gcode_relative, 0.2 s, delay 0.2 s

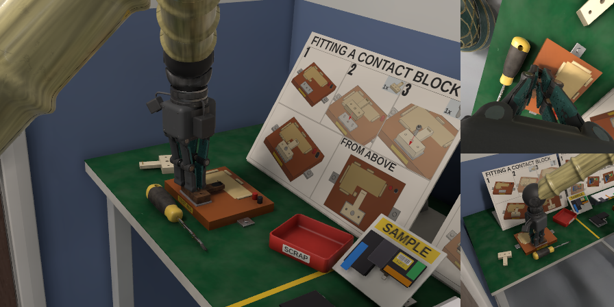R 733 -125 53, 1 -1 -100, 99 -13 1, 9. Base. Camera 48 -749 529, 72 56 -42, 63 -78 4

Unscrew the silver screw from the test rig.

G91 G1 X-4.6 Y-3.2 Z0.0 A0.1 B0.2 C24.4 S0.0
